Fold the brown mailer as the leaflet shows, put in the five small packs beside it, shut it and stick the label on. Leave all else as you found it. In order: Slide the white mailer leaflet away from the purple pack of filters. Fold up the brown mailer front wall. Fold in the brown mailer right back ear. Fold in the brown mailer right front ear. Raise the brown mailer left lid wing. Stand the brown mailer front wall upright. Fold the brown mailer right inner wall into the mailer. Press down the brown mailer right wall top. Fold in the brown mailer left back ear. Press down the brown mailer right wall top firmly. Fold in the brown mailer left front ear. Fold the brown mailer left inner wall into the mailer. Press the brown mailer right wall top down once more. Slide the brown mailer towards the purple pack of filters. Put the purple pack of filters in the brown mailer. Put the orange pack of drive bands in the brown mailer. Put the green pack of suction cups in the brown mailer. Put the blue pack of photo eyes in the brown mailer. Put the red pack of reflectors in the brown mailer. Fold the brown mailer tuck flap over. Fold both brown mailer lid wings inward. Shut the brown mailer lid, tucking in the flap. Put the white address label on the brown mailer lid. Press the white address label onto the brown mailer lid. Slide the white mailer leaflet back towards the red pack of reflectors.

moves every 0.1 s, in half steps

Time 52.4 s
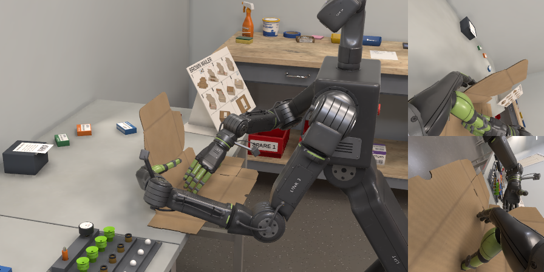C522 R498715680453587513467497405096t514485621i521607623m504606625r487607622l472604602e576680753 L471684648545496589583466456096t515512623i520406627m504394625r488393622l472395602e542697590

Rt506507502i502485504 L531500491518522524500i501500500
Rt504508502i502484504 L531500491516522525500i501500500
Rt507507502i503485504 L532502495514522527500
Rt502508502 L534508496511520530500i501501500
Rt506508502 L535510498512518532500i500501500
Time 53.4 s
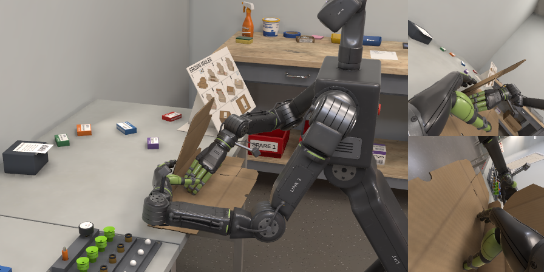C522 R499715679453587513466495406096t511486621i520607624m504606625r487607622l472604602e577681753 L486687645570508571570515430096t515512623i521402626m504394625r488393622l472395602e542697589

Ri505484504 L470488503489484470500i499501500
Rt503506502 L468488505488484468500i499500500
L468488505488484468500
L470488503488482468500i499502500
Rt508506502 L471492507487480470500i500502500
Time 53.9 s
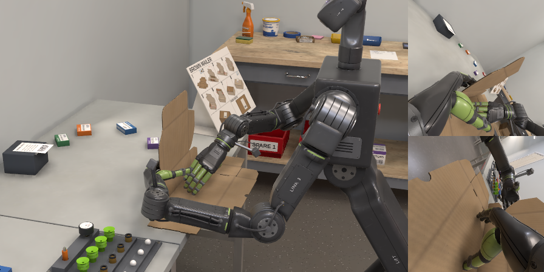C522 R499715679453587513466495406096t511486621i521606624m504606625r487607622l472604602e577681753 L477684646559496581580486441096t515512623i520400626m504394625r488393622l472395602e542696587

L474496510486480473500
L475498514484480475500i500504501
Rt506505501 L475498514482480476500
Rt507505501 L475498514482480476500i500505501
L473498514484480475500i500503501
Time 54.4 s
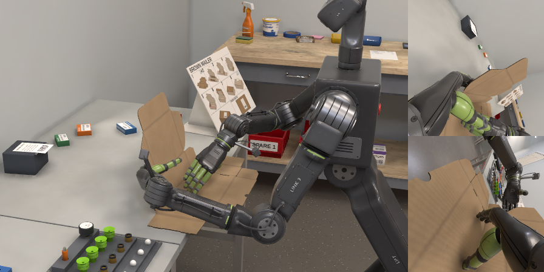C522 R499714679453587513466496406096t511486621i521606624m504606625r487607622l472604602e577681753 L469684650542496591582459460096t515512623i521403626m504394625r488393622l472395602e542695585

Rt507506502 L473498514484480475500
L473498514483480478500
L473504514483484478500i500499500
L475510514484488480500i500498499
L474512512486490481500i500497499
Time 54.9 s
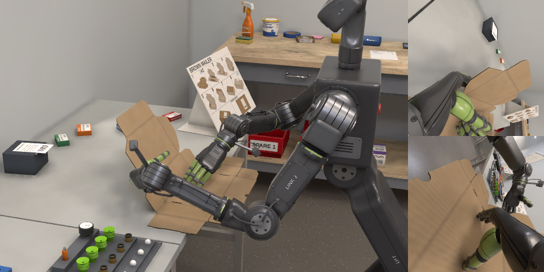C522 R499714679453587513466496406096t512486621i521606624m504606625r487607622l472604602e577681753 L461685653527503596575437480096t515512623i521403627m504394625r488393622l472395602e537693585

L473512506486492481500i500495499
Rt508506501 L472508475489494483500i500493499
L470504440490496486500i500494498
L468502422492496486500
L469500424492498486500
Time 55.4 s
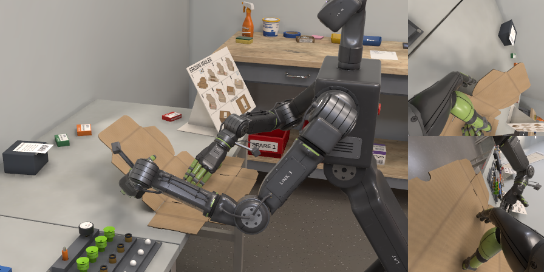C522 R499714680453587513466496406096t512486621i521606624m504606625r487607622l472604602e577681753 L454688646523508597566426490096t515512623i521398625m504394625r488393622l472395602e531687581

Rt507505501 L482498453
L494498485
hold
L501500502
hold
hold
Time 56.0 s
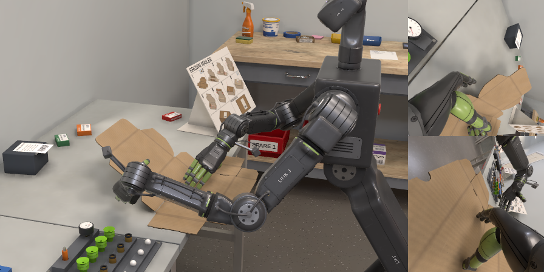C522 R499714679453587513466496406096t512487621i521606624m504606625r487607622l472604602e577680753 L451688637523510597563422493096t515512623i521399626m504394625r488393622l472395602e528684579

R506522507 L505484461507500504500
R506520507t508505502 L509472426514502511500
R504520505 L514476442508510521500
R500520506503498495500t507505502 L517488478498516528500
R497520509503496495500 L518492497493518531500
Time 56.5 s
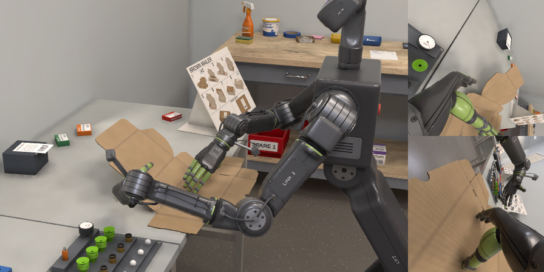C522 R498714679454588512467496406096t514486621i522604624m504606625r487607622l472604602e576680753 L453684626528509596572432485096t515512623i521399626m504394625r488393622l472395602e531684573

R493520512503496497500i502487503 L517492501491520532500
R491522513503496497500 L515494500491520532500
R491522513 L515494500492520529500
R493512512i500487503 L515496500492520529500
R500498513t501505501i499487503 L515496500491520532500
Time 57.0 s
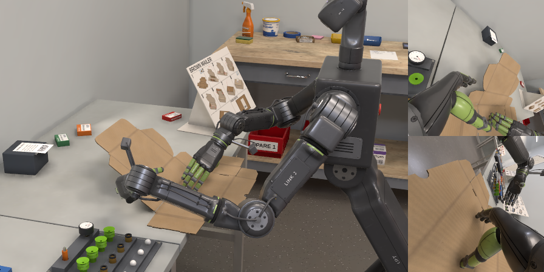C522 R497714680454588512469497405096t518487622i524603625m504606625r487607622l472604602e574678753 L458683625540527588585454475096t515512623i521399626m504394625r488393622l472395602e532683571

R513468523 L516494499492518529500
R531442535500500500500t499501501i499492502 L518490499492518529500
R546452530488508502500t497498501i499507499 L522490498493520531500
R555482523477516501500t497497500i498513497 L523490499493520531500
R556502519473520500500i499512497 L520492498493518531500
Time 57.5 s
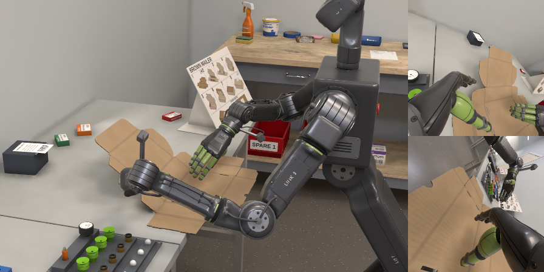C522 R505705687455589507464489407096t516489623i522599626m504606625r487607622l472604602e583675761 L463682624544546577590478462096t515512623i521399626m504394625r488393622l472395602e533683569

R554506519473522500500 L518492499491518532500
R556506519471522500500 L518494499491520532500
R556504519471520500500 L520494498492520529500
R556504519473520500500 L522494498492520529500
R554504519473520500500 L520492498492518529500
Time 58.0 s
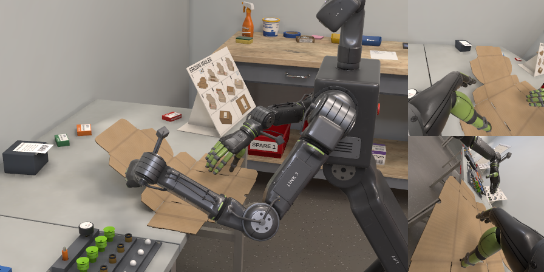C522 R518707691456589493448468421096t515488623i521604625m504606625r487607622l472604602e607677767 L467682624541563566586498449096t515512623i521399626m504394625r488393622l472395602e535683566

R554506519473520502500 L520492498493520531500
R553506518473520502500 L520494498493520531500
R555506517471522500500 L522494498493520531500
R555506517471522500500 L520494498492518529500
R556506519473520500500 L520494498490518530500
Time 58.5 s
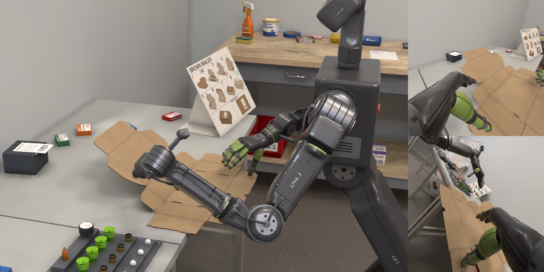C522 R533708696452585477433448447096t515488623i521604625m504606625r487607622l472604602e632674766 L472681623530579553571518432096t515512623i521399626m504394625r488393622l472395602e537684564

R552508512475518499500t501499500 L522494498491520532500
R526510476485512500500 L522494498493520531500
R502510437 L522494496493520531500
R490508417500502500500 L520496496492520529500e511506495
R489506422 L520496496492518529500
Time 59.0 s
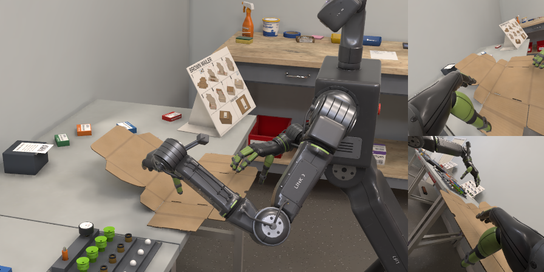C522 R539710686450582472429443460096t515487623i521604625m504606625r487607622l472604602e643683751 L477680621513590542550530419096t515512623i521399626m504394625r488393622l472395602e540684561

R494500452 L522496498492518529500
L522496498493520531500
L522494498493520531500
L523498506490520530500
R501500502 L518512534487520525500
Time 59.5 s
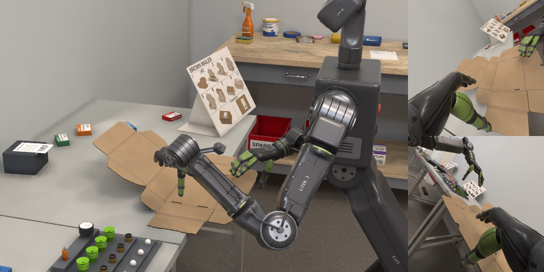C522 R538710680450582472429443459096t516487623i521604625m504606625r487607622l472604602e642689745 L482680621492594534525534409096t515512623i521399626m504394625r488393622l472395602e544685558

L513528565485518519500
L512532582484518517500
L512532584482520518500e476510545
L514532581482520518500
L514532581482518518500
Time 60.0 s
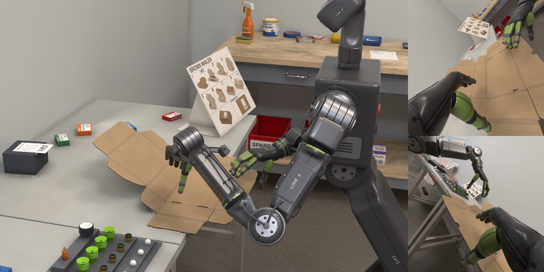C522 R538710680450582472429443459096t516487623i521604625m504606625r487607622l472604602e642689745 L485689641481596521502521402096t515512623i521399626m504394625r488393622l472395602e539688568

L513532580482518518500
L514532581482520518500
L513532580485520519500
L512536576486518517500
L510556555491510511500
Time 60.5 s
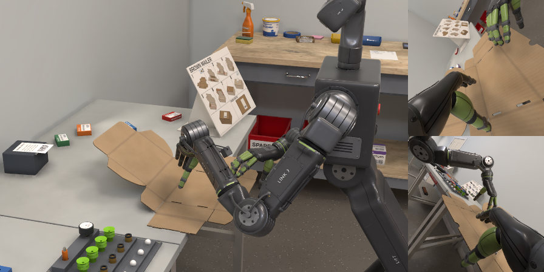C522 R538710680450582472429443460096t516487623i521604625m504606625r487607622l472604602e642689745 L487697660469595510484506401096t515512623i521399626m504394625r488393622l472395602e533688581

L509574531e528526519
L507564510
L504542501
L501530498
L499528498
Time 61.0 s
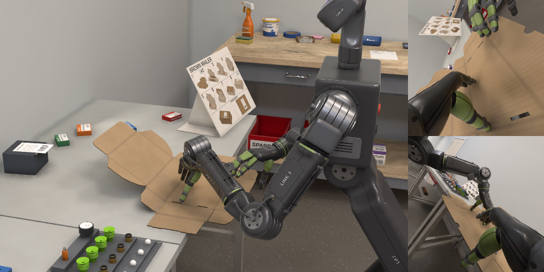C522 R538710680450582472429443460096t516487623i521604625m504606625r487607622l472604602e642689745 L488713666467594508482502402096t515512623i521399626m504394625r488393622l472395602e538693583

L499516498
Li501495498
L499512498498500499500i502494498
hold
Li503493498
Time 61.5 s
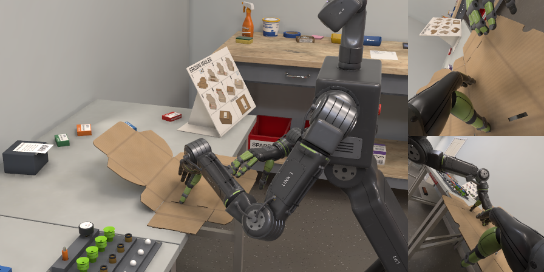C522 R538710680450582472429443459096t516487623i521604625m504606625r487607622l472604602e642689745 L489714666466594510481504402096t514512623i519397625m504394625r488393622l472395602e539693583

Li503493498
R498500501 Li504494498
R496500501
Lt502499500
R498500499
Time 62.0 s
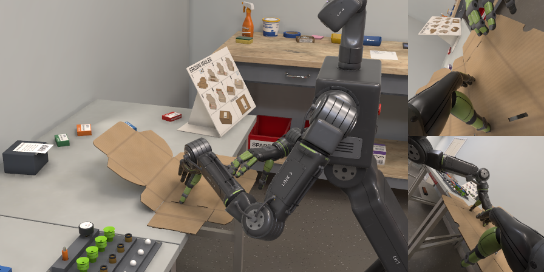C522 R538711680450582472429443460096t516487623i521604625m504606625r487607622l472604602e642689745 L488714666466594509482503402096t514513623i521392623m504394625r488393622l472395602e539693583

Li503499500
hold
Lt502498501i502500500
L499516498i502501501
L499518498t503497501
Li502502501
L499518498t503496501
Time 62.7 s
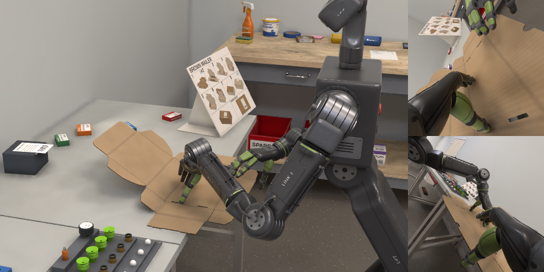C522 R538711680450582472429443459096t516487623i521604625m504606625r487607622l472604602e642689745 L488714666466593509482503402096t514514622i521393624m504394625r488393622l472395602e539693583

Lt503495501
Li502502501
R498500501 Lt504495501
L499520498
L502522499498500499500i502504502
Li502505502
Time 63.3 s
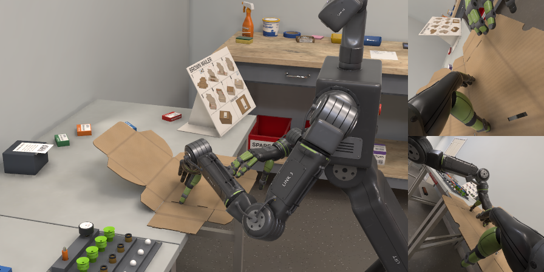C522 R538711680450582472429443459096t516487623i521604625m504606625r487607622l472604602e642689745 L488714666465593510482503402096t514512622i521391623m504394625r488393622l472395602e539693583

L500522500497500497500i502506502
hold
Lt505496501i503507503
hold
Li503508503
L500524500495500497500t505496501
L500526500i502509503
Lt505496501
Li502509503
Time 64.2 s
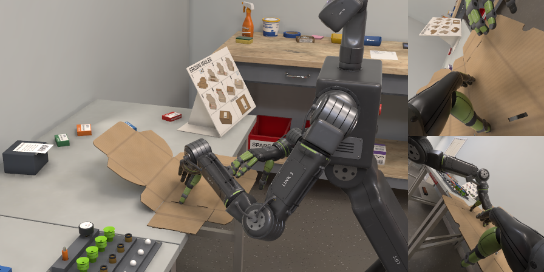C522 R538711680450582472429443459096t516487623i521604625m504606625r487607622l472604602e642689745 L488714666466593510481504402096t514513622i521392623m504394625r488393622l472395602e539693583

Li503510503
hold
Lt506495501
Ri499502499m500495500r500499500 Li503511504
Ri497502499m500472496r500482501l500495503
Ri496502499m501447477r501453490l503469506 Li502512504
Ri495502499m502448460r502438461l507440489
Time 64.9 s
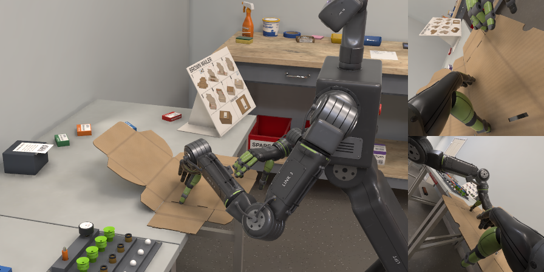C522 R538711680450582472429443459081t516488623i518604624m504563612r488571618l474584609e642689745 L488714666466593510481504402096t515513622i521393624m504394625r488393622l472395602e539693583

Ri497502499m503469456r502454449l507442460 Li502512504
Rm502489472r501483460l503470454
Rr501498483l501495469 Li502512504
Rm500499496l500501492
Rr500500498l501500497 Li503513504
Rr500500498
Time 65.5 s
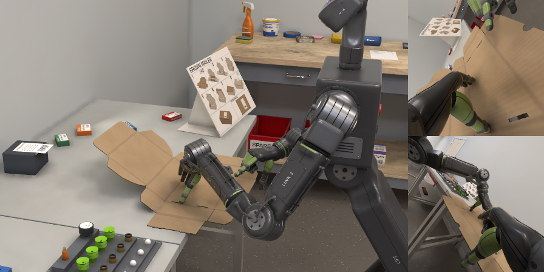C522 R538711680450582472429443459072t516487623i516606624m506543574r490540569l479539561e642689745 L488714667466593510481504402096t515514622i521393624m504394625r488393622l472395602e539693583

Rr500500498
Rr500500498l500500499
hold
Li502513504
hold
Li502514504
hold
hold
hold
Lt506494501
hold
hold
Li502515504
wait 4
Li502516505
hold
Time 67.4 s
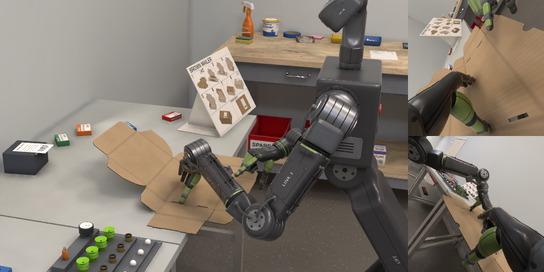C522 R538711680450582472429443459072t516487623i516606624m506543574r490540567l479539560e642689745 L488714667466593510481504402096t515514621i521394624m504394625r488393622l472395602e539693583

hold
R498500499t500501500i500499500 L501526496i502515504
R504504493500504500500t499512502i499489502
R509512489500508500500i499488501
R508524491t500513500i500490500
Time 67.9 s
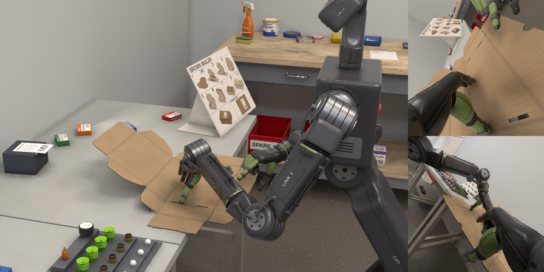C522 R540712678449582474428442462055t515498625i515593627m506543574r490540567l479539560e645690741 L488714667466593511481505402096t515515621i521396624m504394625r488393622l472395602e539693583

R501536498t500510494 Li503514504
R498542501t500510490i500492489
R494540502t501512483i501489483
R478522504t501511487i501490484 Li503513503
R461502508t500506492i500498493
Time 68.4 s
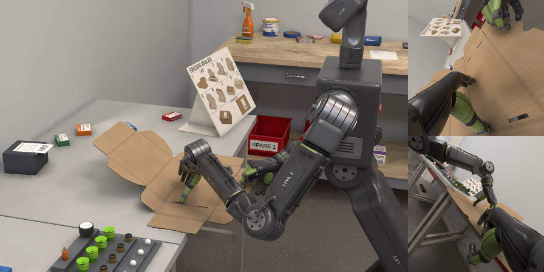C522 R537720679449582474428442462029t516517608i516578609m506543574r490540567l479539560e645691739 L488714667466593511481504402096t515515621i521395624m504394625r488393622l472395602e539693583

R453496510t500503497i500497497
R455492511t500503499i501495498m500500499r500501499l500500499
R473478506501502496500t500501500i500497499m500501500 Lt505493502
R488464502502502493500t500501500m500500501 Li504512503
R488456502504500493500m500500501 Li504511503
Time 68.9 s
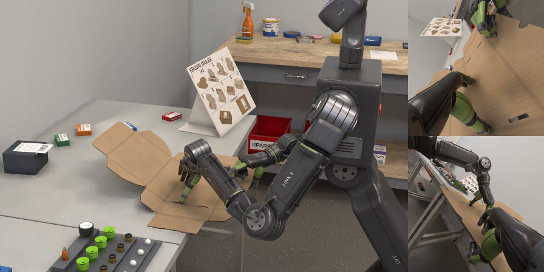C522 R531716680451584475425445462027t517517607i516575608m506544574r490541566l479539559e636694741 L488714667466593511481505402096t515515621i520396625m504394625r488393622l472395602e539693583

R482456503504498493500 Li504509502
R476456505506498492500t498502500 Li505508502
R471458507505500490500t497502499l500500501
R463462509505500490500e434506517 Li505507502
R457468511505500490500 Li506506502
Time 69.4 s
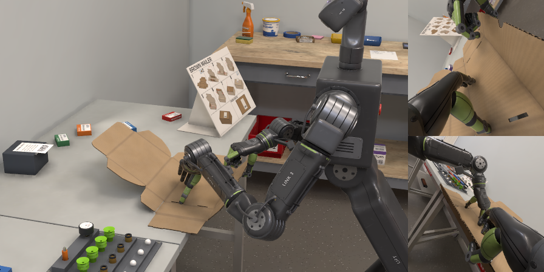C522 R525706682459589479421454460027t518517607i516575608m506544575r490541566l478539560e624695744 L488714667465593510482504402096t515514621i520396625m504394625r488393622l472395602e539693583

R453476512505500490500t496503499 Li506505501
R452486512505500490500t496503499 Li506505501
R454494514505500488500 Lt504494501i506504501
R456502513507500488500t496503499 Lt504495501
R460506512507500489500 Lt504495501i507503501
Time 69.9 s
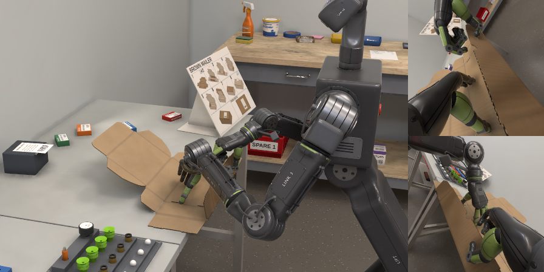C522 R515705685468593484417464457026t517518607i516575608m506544575r490541566l478539560e607696746 L488714667465593510482504402096t515513622i520394624m504394625r488393622l472395602e539693583

R468508512506500492500
R495500504500498500500 Li507503501
R524492495495498510500t496503499 Li507502500
R543494489492500515500
R550502487492500517500
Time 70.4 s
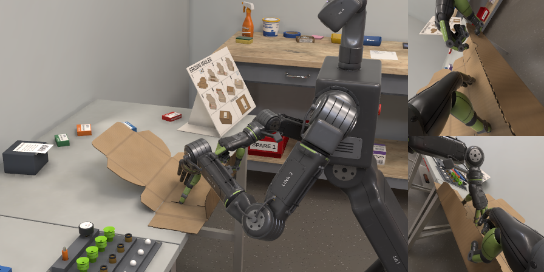C522 R519704684463591481419459458024t514521606i516575608m506544575r490541566l478539560e611695746 L488714667465593509483504402096t515513622i521394624m504394625r488393622l472395602e539693583

R550514485494500514500t499500500 Li506502500
R547520490493498512500 Li506501500
R541502511491488513500t502499501
R537478533490478515500t503498501
R532468545488474516500 Li507501500
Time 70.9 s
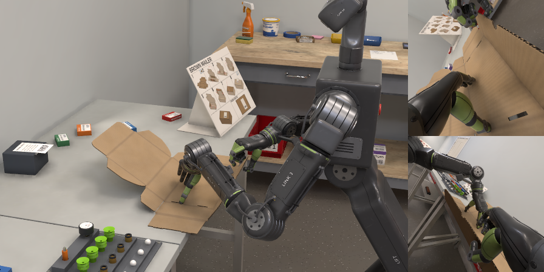C522 R530703686454583469430445454025t515520606i516575608m506544575r490541566l478539560e628687755 L488714666465593509483503402096t515513622i521393624m504394625r488393622l472395602e539693583

R532468545488474516500 L503526497495502497500
R527470540489476514500 Li506500500
R523472535489478514500
R517478530493484511500
R510490518495492506500 Li506500500
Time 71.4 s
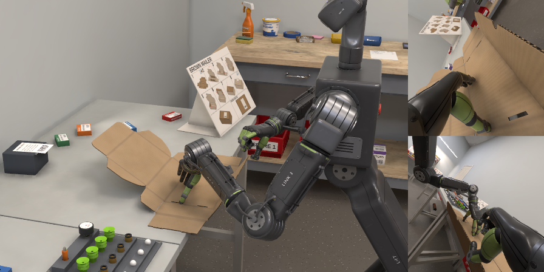C522 R537696696452575454447433448025t516519607i516575608m506544575r490541566l478539560e625654778 L488714666465593509483503402096t515513622i522393623m504394625r488393622l472395602e539693583

R503496503
hold
R498500499
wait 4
Rt503501501i500503501
Rt524513504i500517506m499501514r500499504
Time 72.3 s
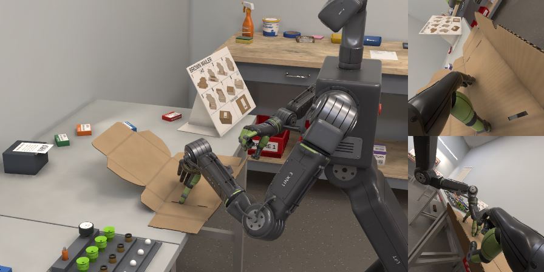C522 R537696696452574453447433448026t517519607i516576608m506544575r490541566l478539560e624651779 L488714666465593509483503402096t515512622i522392623m504394625r488393622l472395602e539693583

Rt544533498i501537507m498525543r499504528l500499511
Rt548552484i507556494m497576546r495542553l493520539 Li505500499
Rt527562470i510546486m499605511r493595533l483561539
Rt497556467m500583483r494598501l482578515
Rt488534478i505509492m501539477l484561489
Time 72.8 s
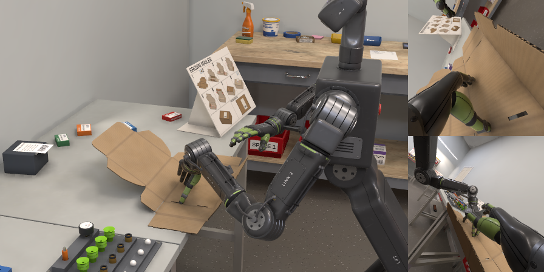C522 R537696696452574453447433448038t571588583i525638603m504643612r483624614l463593604e624651779 L488714666465593509483503402096t515512622i521392623m504394625r488393622l472395602e539693583

Ri502505496m501505496r500511493l495527484
Rt496499504i502496504m500481514r500492506
Rt493490513i502487512m500423519r503449520l503483510
Rt486483517i502475519m501395480r506409494l512439511 Li505499499
Rt477482514i502479514m501417445r507412455l518420479
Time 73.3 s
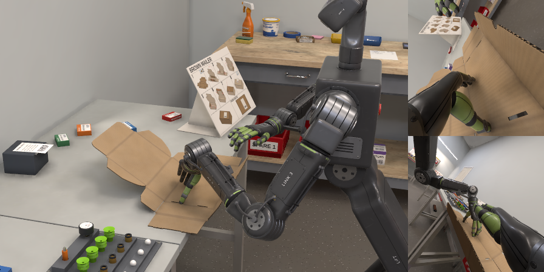C522 R537696696452574453447433448000t553592587i528628611m504574622r487587620l463595602e624651779 L488714666465593509483503402096t515512622i521392623m504394625r488393622l472395602e539693583

Rt480488508m501465447r503451441l515442455
Rt487495502i500490504r501489459l509479457
Rt496497501m500500493l503499483
Rt500497501m500501494r500500495l501501495
Ri500499501l500500498
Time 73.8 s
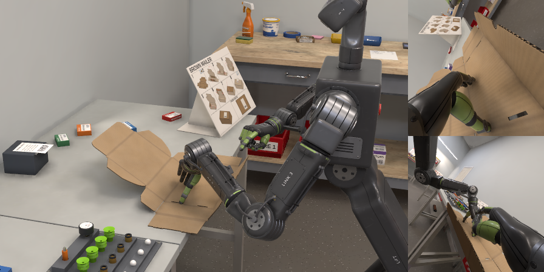C522 R537696696452574453447433448000t533580594i529610621m505540566r490537560l478537557e624651779 L488714666465593509483503402096t515512622i521392623m504394625r488393622l472395602e539693583

Rt500498500r500501499
R495498506501500498500l500500498
R489496526505500494500
R483492547508502491500
R479490556508502491500
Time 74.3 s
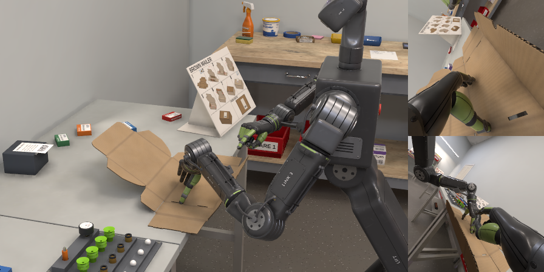C522 R536695701454577456444436446000t533578594i529610622m505540564r490538559l478537554e622645781 L488714666465593509483503402096t515512622i521392623m504394625r488393622l472395602e539693583

R479490556508502491500
R479490556507502489500
R481490554507504489500 Li505499499
R480490558509504489500
R478490567511502488500
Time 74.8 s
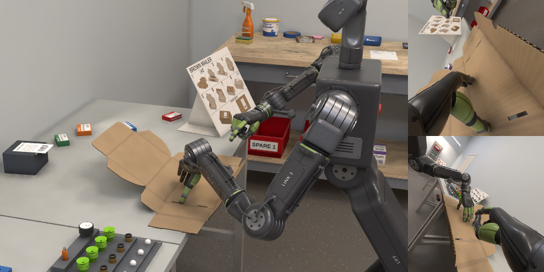C522 R531693717460584463438446443000t533578594i529610622m505540564r490538559l478537554e622634783 L488714666465593509483503402096t515512622i521392623m504394625r488393622l472395602e539693583

R473488577511504486500
R469488586512506484500
R467488593514506483500
R454512578511504486500
R436544550 Li505498499
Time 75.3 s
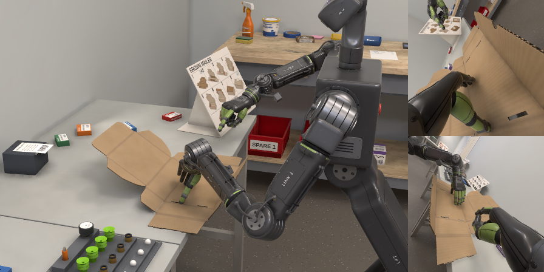C522 R522692740470592474430460441000t533578594i529610622m505540564r490538559l478537554e619630783 L488714666465593509483503402096t515512622i521392623m504394625r488393622l472395602e539693583

R424566533
R422572532
R424572531
R426570530
R424570531
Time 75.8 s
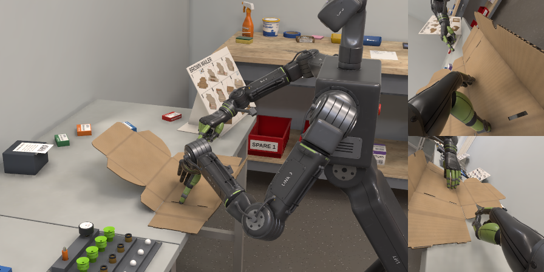C522 R502711749471592474430461440000t533578594i529610622m505540564r490538559l478537554e596641781 L488714666465593509483503402096t515512622i521392623m504394625r488393622l472395602e539693583

R426570530
R447548512
R473520487
R491502476
R496498472
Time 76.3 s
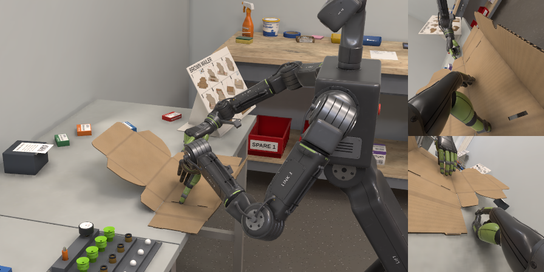C522 R491721750470592474430461440000t533578594i529610622m505540564r490538559l478537554e584649776 L488714666465593509483503402096t516512622i521392623m504393625r488393622l472395602e539693583

R494498473
R494498473500502500500
R501490477500500500500
R514476483500498500500
R520470484
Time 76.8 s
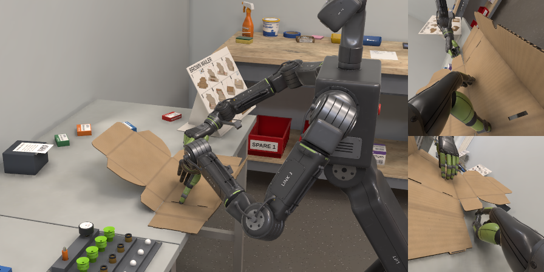C522 R491719744470592475430461440000t533578594i529609622m505540564r490538559l478537554e585647777 L488714666465593509483503402096t516512622i521392623m504394625r488393622l472395602e539693583

R523474481500504500500i500501499
R522476475500506500500 Lm500501500
R518474470500508500500
R516474468500508500500
R516474468500508500500i501501500
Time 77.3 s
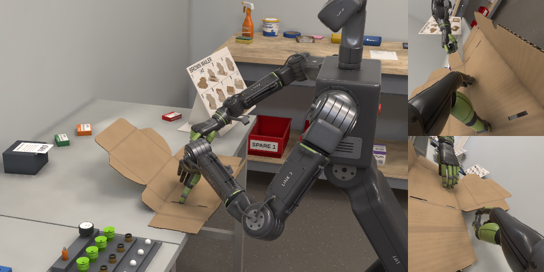C522 R497712737469592476426461445000t533578594i528610621m505540564r490538559l478537554e591641780 L488714666465593509483503402096t515512622i521392623m504394625r488393622l472395602e539693583

R512474457500510500500
R506476442500514500500
R498484430500520500500
R495494428500528500500 Li505499499
R493504435500530500500
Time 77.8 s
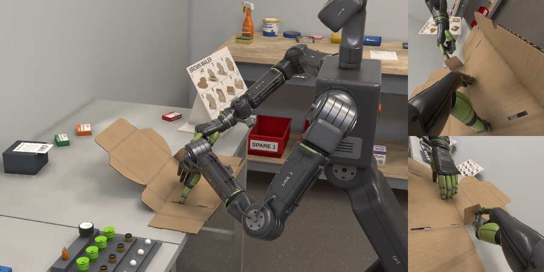C522 R498708722465592482418461458000t533578594i528609622m505540564r490538559l478537554e587634780 L488714666465593509483503402096t515512622i521392623m504394625r488393622l472395602e539693583

R490512445500530500500i502502499
R486520452500526500500
R482526460500522500500
R479530471500514500500
R478534482502506499500
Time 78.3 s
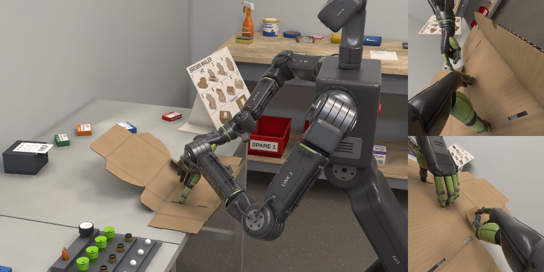C522 R495712711462592490411461477000t533578594i530611621m505540564r490538559l478537554e575640774 L488714666465593509483503402096t515512622i521392623m504394625r488393622l472395602e539693583

R488510495 Lm499500500
R505474511i499499500 Lm500499500
R514458531500492500500e532462522 Lm500499500
R512464547500484500500i499499501e543462525
R510470553500478500500e549464525
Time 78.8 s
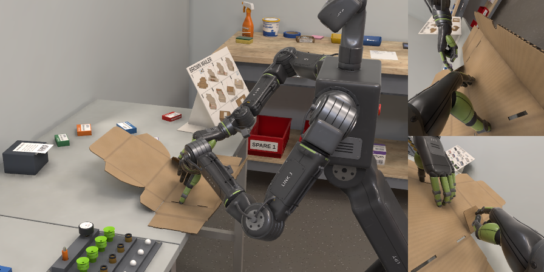C522 R495710714462592489412461474000t533578594i529610621m505540564r490538559l478537554e579636777 L488714666465593509483503402096t515512622i521392623m504393625r488393622l472395602e539693583

R507472552500476500500
R516460545500482500500
R525442534 Lm500501500
R530432524
R530432524499500498500
